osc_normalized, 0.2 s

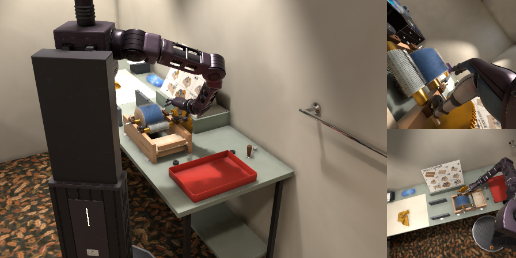R 411 -251 160, 50 35 -79, 41 71 58, 81, tips 13 -10 103, 20 89 104, 5 90 106, -9 34 55, -18 32 50. Base. Camera -1276 -477 963, 88 7 -47, 8 -100 1

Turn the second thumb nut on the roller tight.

[0.009, 0.106, 0.000, 0.000, 0.000, 0.000, -1.00, 0.000, 0.000, 0.000, 0.000, 0.000, 0.000, 0.000, 0.000, 0.000, 0.000, 0.000, 0.000, 0.000, 0.000, 0.000, 0.000, 0.000, 0.000]
